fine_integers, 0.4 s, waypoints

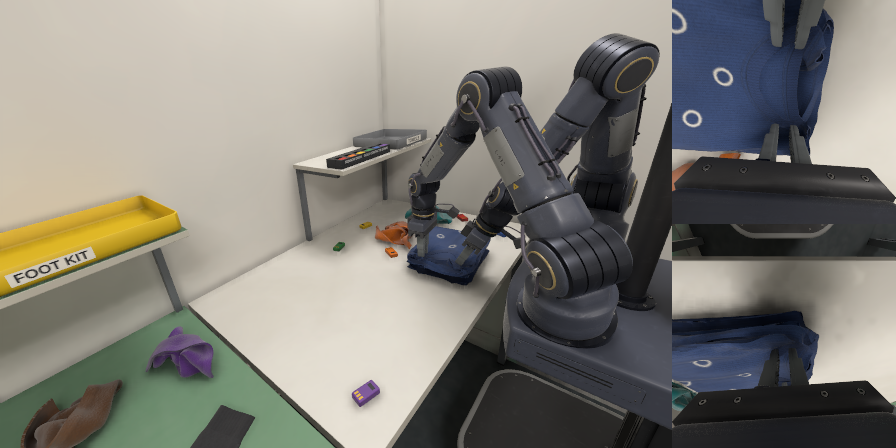R 325 -11 69, 44 3 -90, -8 100 -1, 13. L 442 4 66, 0 -1 -100, -9 100 -1, 15. Base. Camera 36 784 563, 65 -65 -41, -73 -67 -9
32475,-1128,6916,-1111,26815,171,1290,44164,411,6638,1442,-31378,121,1479,0,0,0

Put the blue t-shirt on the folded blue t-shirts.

32189,2001,6287,-1115,26825,176,1292,43907,3404,5963,1453,-31442,107,1383,0,-1,0
